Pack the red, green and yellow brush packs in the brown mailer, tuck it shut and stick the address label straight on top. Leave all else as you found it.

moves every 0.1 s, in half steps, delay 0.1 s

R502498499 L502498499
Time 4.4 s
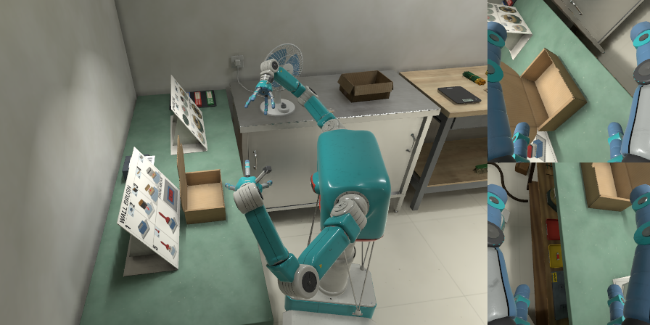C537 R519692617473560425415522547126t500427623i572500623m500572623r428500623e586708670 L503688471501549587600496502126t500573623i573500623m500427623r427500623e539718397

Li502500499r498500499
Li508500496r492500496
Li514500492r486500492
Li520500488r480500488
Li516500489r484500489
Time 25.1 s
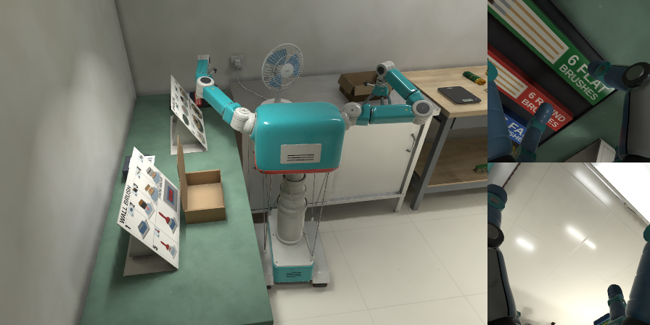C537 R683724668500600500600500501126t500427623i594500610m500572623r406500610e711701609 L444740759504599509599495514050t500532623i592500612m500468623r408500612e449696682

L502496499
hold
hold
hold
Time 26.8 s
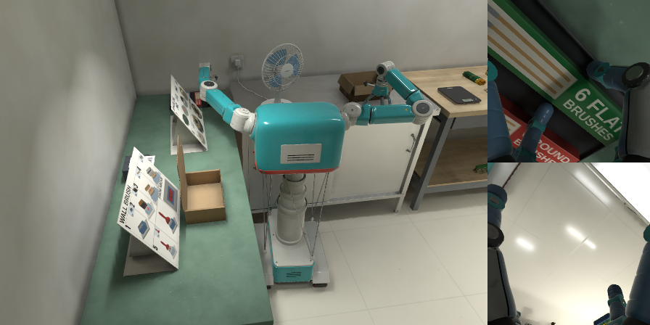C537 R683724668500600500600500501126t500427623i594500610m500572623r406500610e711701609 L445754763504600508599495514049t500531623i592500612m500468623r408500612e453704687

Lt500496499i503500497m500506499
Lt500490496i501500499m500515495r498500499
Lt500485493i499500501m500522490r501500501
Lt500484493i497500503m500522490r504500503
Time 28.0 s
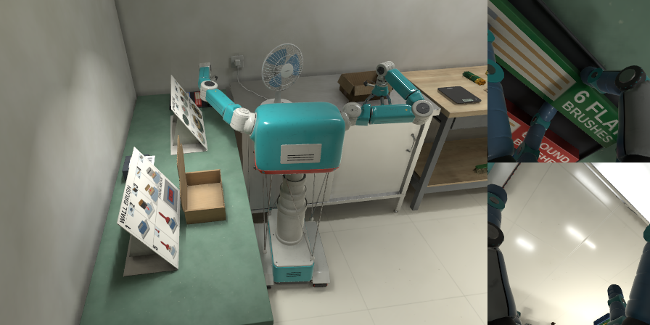C537 R683724668500600500600500501126t500427623i594500610m500572623r406500610e711701609 L445754763504600508599495514034t500524622i585500618m500476622r412500615e453703687

L506448490r506500504
L515432485
L526418481503500501500e486454478
L539408479507502501500e481446474
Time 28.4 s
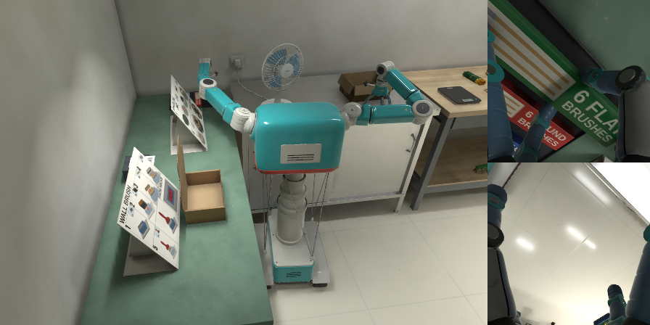C537 R683724668500600500600500501126t500427623i594500610m500572623r406500610e711701609 L447742761504600509599495514034t500524622i585500618m500476622r413500616e451696684

L549406481513502502500
L555410484515500503500
L559410486515500503500
L559410486518500504500
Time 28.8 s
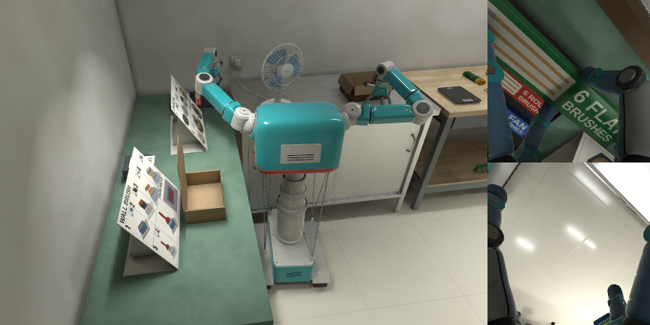C537 R683724668500600500600500501126t500427623i594500610m500572623r406500610e711701609 L458723758502598518599496513034t500524622i585500618m500476622r413500616e448686678

L558410485518500504500
L558410485517502502500
L559412486515502503500e516460491
L560412488516500505500e521460493
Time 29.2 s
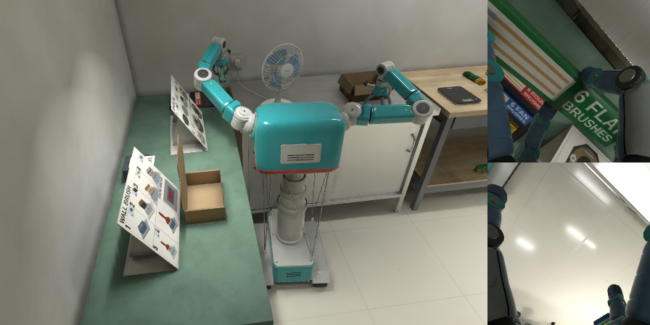C537 R683724668500600500600500501126t500427623i594500610m500572623r406500610e711701609 L470704756499595531599497511034t500523622i585500618m500476622r413500616e450678675

L559412486518500504500e524458494
L557414487518502504500
L554416487516502505500
L551424489515500503500
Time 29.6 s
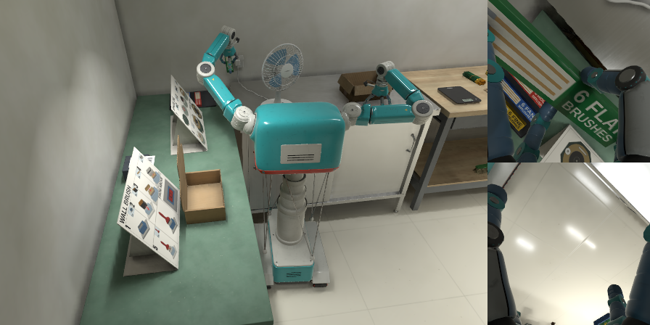C537 R683724668500600500600500501126t500427623i594500610m500572623r406500610e711701609 L483685754496590543599499511034t500523622i585500618m500476622r413500616e456670674

L536442492513500502500
L524464494507500501500
L510482497
hold
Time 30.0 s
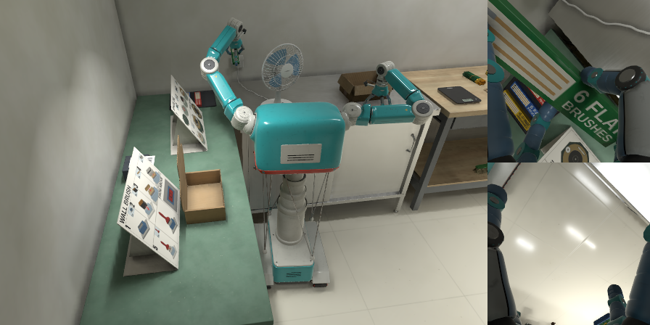C537 R683724668500600500600500501126t500427623i594500610m500572623r406500610e711701609 L490675753495587550599500511034t500524622i585500618m500476622r413500616e459666674

hold
hold
hold
hold
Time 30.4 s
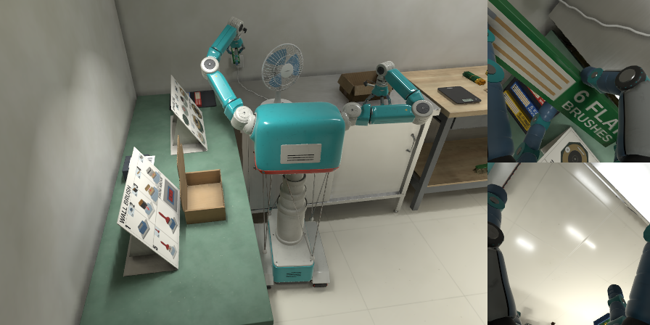C537 R683724668500600500600500501126t500427623i594500610m500572623r406500610e711701609 L490675753495587550599500511034t500523622i585500618m500476622r413500616e459666674

B495500505
B486499513
L500494491 B477499522
L499492489 B468501527
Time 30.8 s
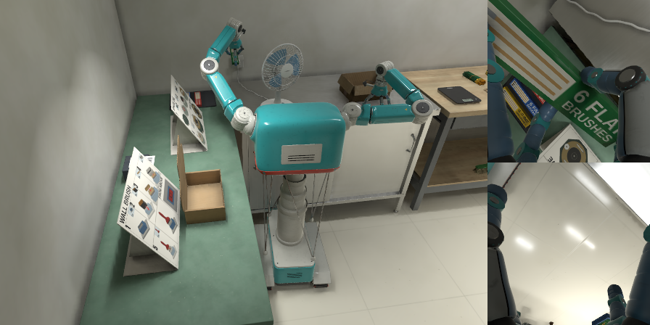C537 R682724669500600500600500505126t500427623i594500610m500572623r406500610e712701610 L485675746493587549599500514034t500523622i585500618m500476622r413500616e457666664

R501498497 B459501536
R499498498 L500496496 B451501550
B444502559
L500496496 B439502567
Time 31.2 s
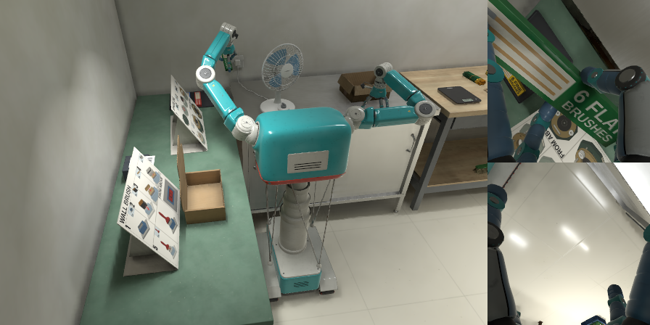C537 R677724661500600500599500515126t500427623i594500610m500572623r406500610e714701606 L474675718488587548597500524034t500524622i585500618m500476622r413500616e455666631

B436502577
R498498501 L498498496 B433502584
B432502590
B432502595
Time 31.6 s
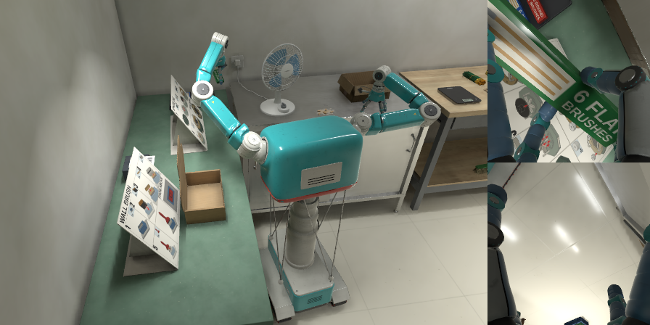C537 R672724650500600500595500531126t500427623i594500610m500572623r406500610e717701602 L463675674481587546592500539034t500523622i585500618m500476622r413500616e457667584

R501498502500498500500 L500496500 B434502596
B437503592
B443503587
B450504583
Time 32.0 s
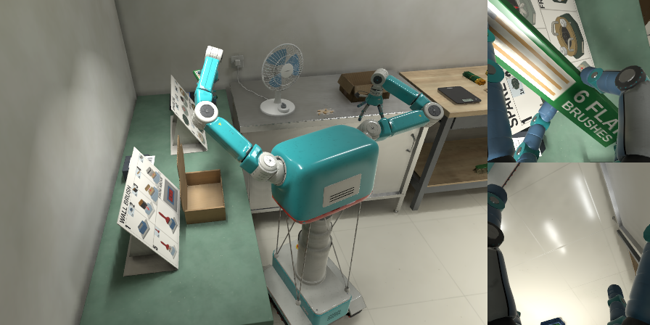C537 R666724641500600500587500548126t500427623i594500610m500572623r406500610e719701602 L456675625473587542583500555034t500523622i585500618m500476622r413500616e466667537

B457504575
R500498500 B465505568
R502498499 L502498504 B475506558
B485506549
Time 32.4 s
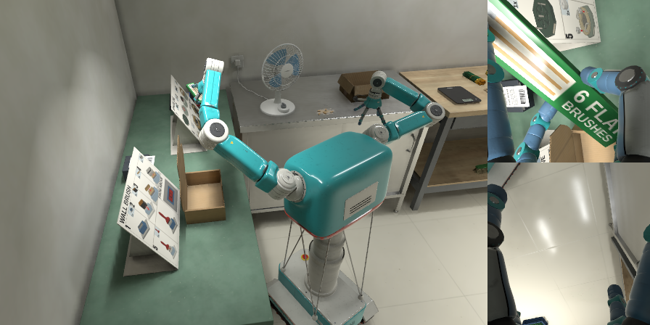C537 R663724635500600500581500559126t500427623i594500610m500572623r406500610e719701603 L456674593468587538576500565034t500523622i585500618m500476622r413500616e476667510

R499498503 B494506536
R501498502500502500500 L499498503
R503500501
R504498498 L505496502
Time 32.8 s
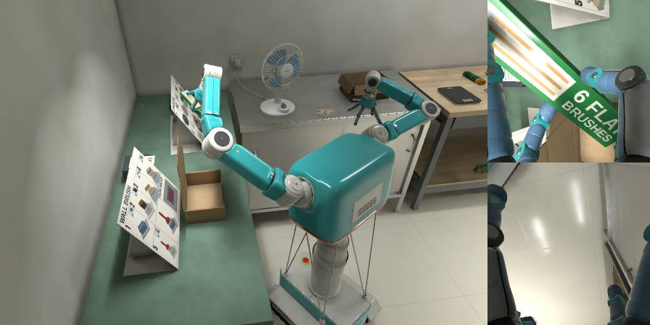C537 R656724637500600500577500564126t500427623i594500610m500572623r406500610e715701609 L452675582465587536571500570034t500523622i585500618m500476622r413500616e478667501

R504496495
hold
hold
L500498500
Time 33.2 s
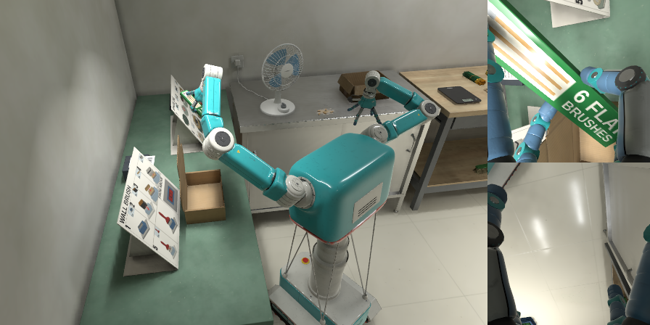C537 R656724637500600500577500564126t500427623i594500610m500572623r406500610e715701609 L453675581465587535571500571034t500523622i585500618m500476622r413500616e478666501

hold
hold
L502506487497504499500 B500500500
L504518473496508497500
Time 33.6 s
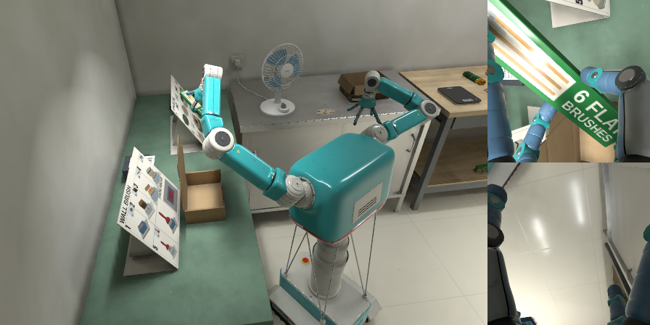C537 R656724637500600500577500564126t500427623i594500610m500572623r406500610e715701608 L453675581465587535571500570034t500523622i585500618m500476622r413500616e478667500

L507530451493514495500
L507544437489520492500
L507556428486522491500
L509558420485524490500
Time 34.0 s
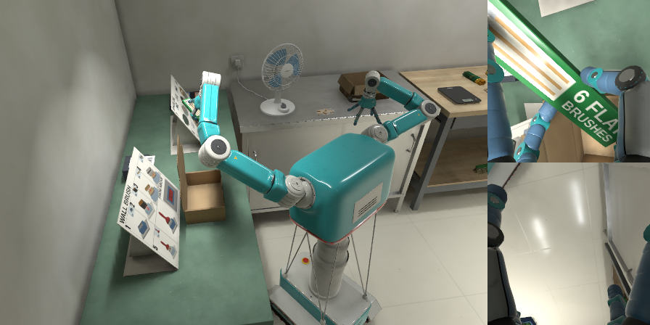C537 R656724637500600500577500564126t500427623i594500610m500572623r406500610e715701609 L454684570473590533579501561034t500523622i585500618m500476622r413500616e473672488

L513560418484526491500
L511560419484526491500
L509560420485526490500
L509560420485526490500
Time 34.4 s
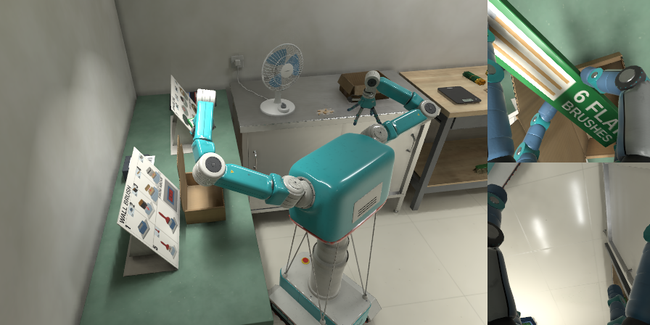C537 R656724637500600500577500564126t500427623i594500610m500572623r406500610e715701609 L457697553485595527589501545034t500524622i585500618m500476622r413500616e470679472

L509562420484526491500
L508564423484526491500
L503570430486524491500
L498578437486520491500
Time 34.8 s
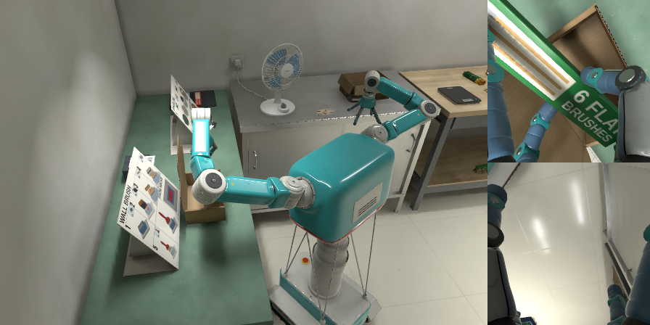C537 R656724637500600500577500564126t500427623i594500610m500572623r406500610e715701609 L459711536496598518596499527034t500524622i585500618m500476622r413500616e472685458

L493578449489518492500
L491572462490516494500
L492554473493512495500
L495534482496508497500
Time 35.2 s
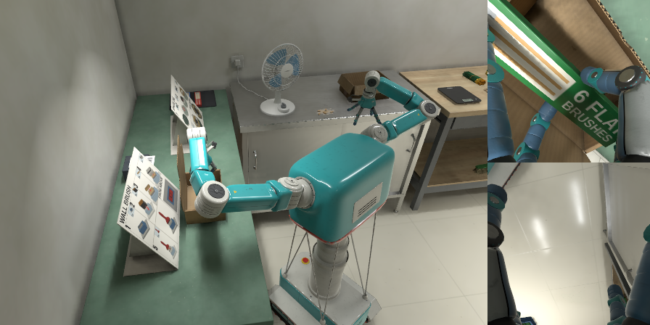C537 R656724637500600500577500564126t500427623i594500610m500572623r406500610e715701609 L458728525503599510599495514034t500524622i585500618m500476622r413500616e474688451

L499514489
L501502497
hold
L500498500
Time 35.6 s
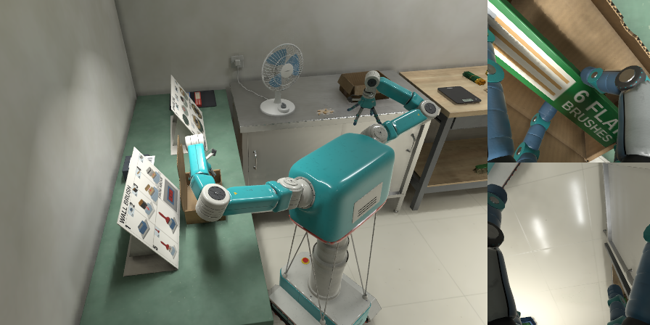C537 R656724637500600500577500564126t500427623i594500610m500572623r406500610e715701609 L457731524504600509599495512034t500524622i585500618m500476622r414500616e475688450

hold
hold
hold
L499498498
hold
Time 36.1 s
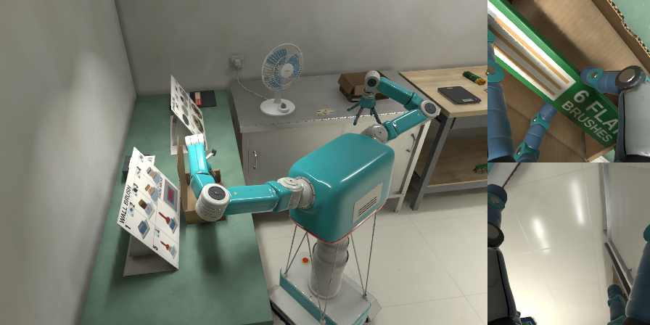C537 R656724637500600500577500564126t500427623i594500610m500572623r406500610e715701609 L457732524504600509599495512034t500524622i585500618m500476622r414500616e475688450

hold
hold
L504512500
L506532499
L504558498
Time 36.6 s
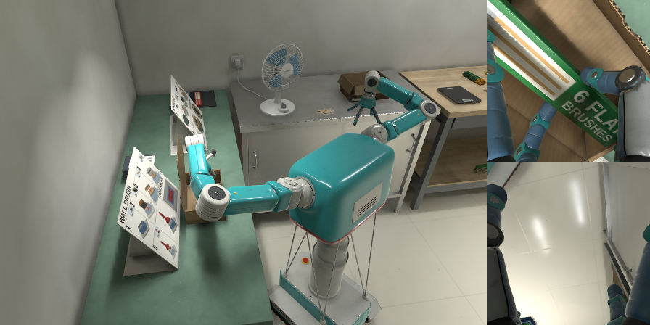C537 R656724637500600500577500564126t500427623i594500610m500572623r406500610e715701609 L457734524504600509599495512034t500524622i585500618m500476622r414500616e475689449

L502576499
L502572499
L502554499
L500538500
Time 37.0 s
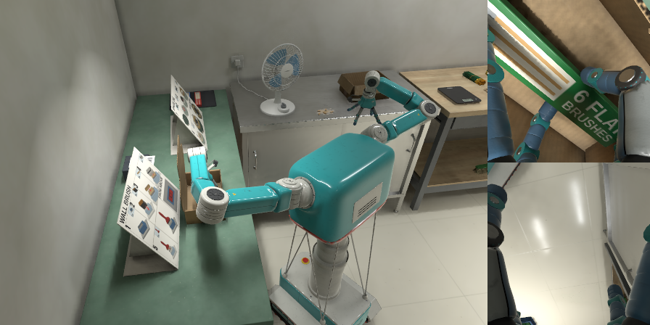C537 R656724637500600500577500564126t500427623i594500610m500572623r406500610e715701609 L458749523504600508599495512034t500524622i585500618m500476622r414500616e474691449

L500526500t500489496m500516494r504500502
L502514499t500496499m500506498r501500501
L502502499t500501500m500499500r499500500
Lt500502500m500498500
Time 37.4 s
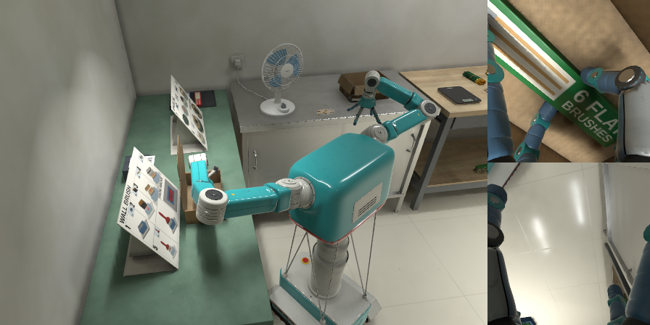C537 R656724637500600500577500564126t500427623i594500610m500572623r406500610e715701609 L458754523504600509599495512035t500524623i585500618m500475623r413500616e474692449

Lt500503500m500497500r499500500
Lt500504500m500497500r501500500
Lm500497500
Lr501500501
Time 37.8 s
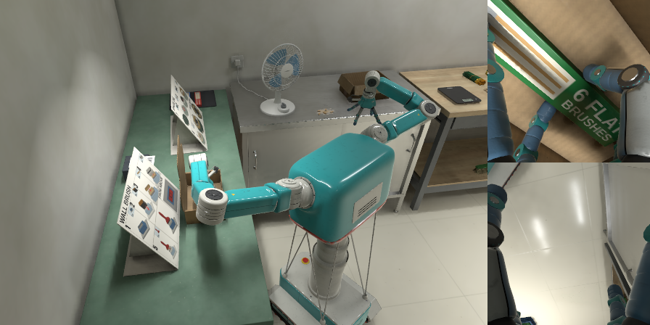C537 R656724637500600500577500564126t500427623i594500610m500572623r406500610e715701609 L458754523504600509599495512043t500528623i585500618m500472623r413500616e474692449

hold
Li503500498m500499500r498500499
Lt500501500i505500497m500499500r497500498
hold
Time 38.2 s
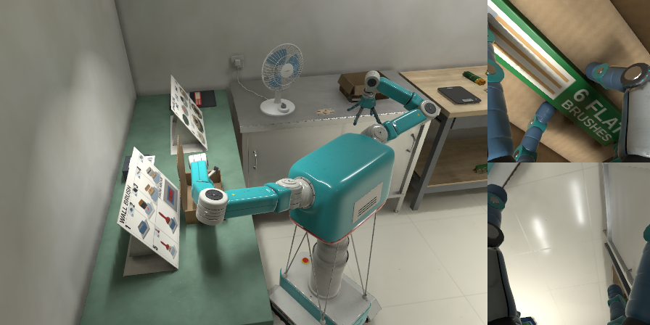C537 R656724637500600500577500564126t500427623i594500610m500572623r406500610e715701609 L458754523504600509599495512046t500529623i586500617m500470623r412500615e474692449

Li505500496m500499500r497500497
Lt500501500i504500497m500499500r497500497
Lm500499500r497500497
L500496500t500501500i503500497r497500497
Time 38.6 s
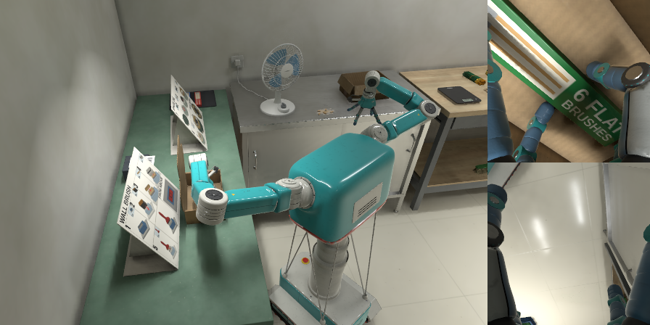C537 R656724637500600500577500564126t500427623i594500610m500572623r406500610e715701609 L458754523504600509599495512048t500531623i589500615m500469623r411500614e474692449

L500484500i504500497m500499500r496500497
L500466500
L502440499i504500497
L502420499i503500497r497500497e505482502
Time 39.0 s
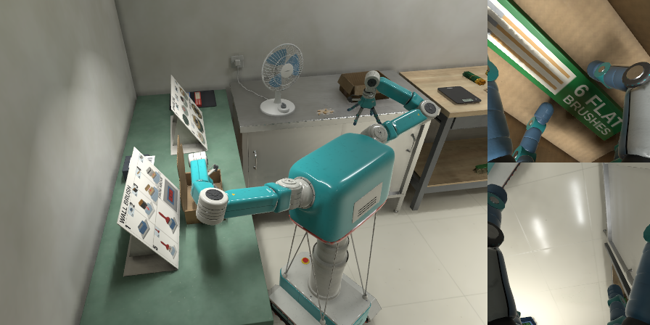C537 R656724637500600500577500564126t500427623i594500610m500572623r406500610e715701609 L458749523504600509599495512049t500531623i592500612m500469623r408500613e475691449

L501406502i503500497r497500497e504480507
L504398507500498500500i503500497r497500497
L510402522504492503500
L511406537510484506500r497500497
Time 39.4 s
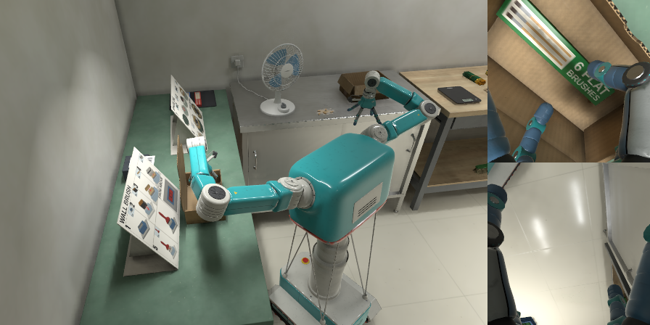C537 R656724637500600500577500564126t500427623i594500610m500572623r406500610e715701609 L458729525504599509599495513050t500531623i595500609m500468623r408500612e475687451

L509410550511480508500
L505416556513478507500
L499424566514476509500
L495428571515474510500
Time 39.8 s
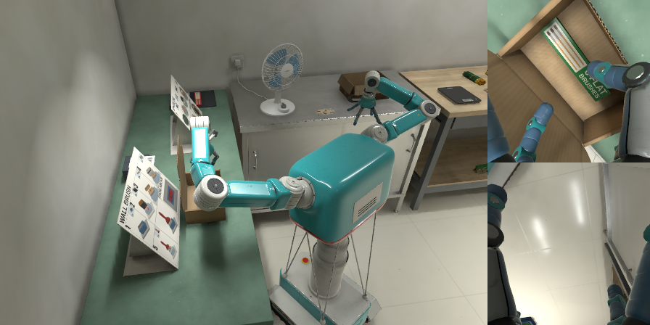C537 R656724637500600500577500564126t500427623i594500610m500572623r406500610e715701609 L459711536496598518596499528050t500531623i596500609m500468623r409500613e472683462

L494430576516474509500
L490434578516474509500e497470565
L489436576515474510500
L491434575515474510500
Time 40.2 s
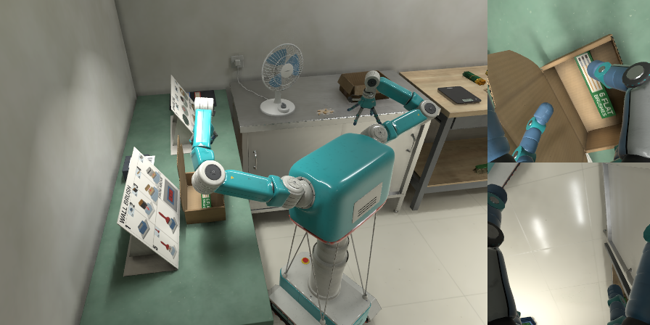C537 R656724637500600500577500564126t500427623i594500610m500572623r406500610e715701609 L457696554485595527589501546050t500531623i596500608m500468623r409500613e471677476

L491434575516474509500
L489434576516474509500
L491438571515476510500
L494446565512480509500
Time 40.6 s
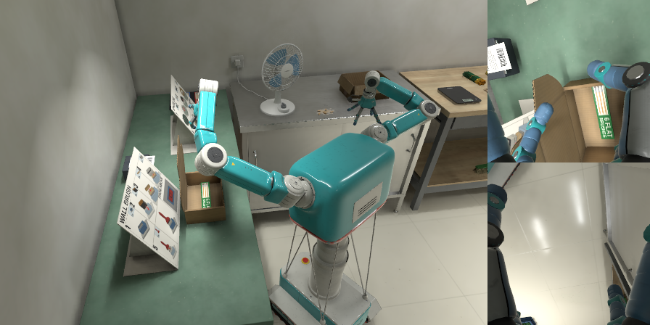C537 R656724637500600500577500564126t500427623i594500610m500572623r406500610e715701609 L454683570472590533578501563050t500531623i596500608m500468623r409500613e474670493

L494458549511484508500
L496472530507490505500
L497486511
L501494502
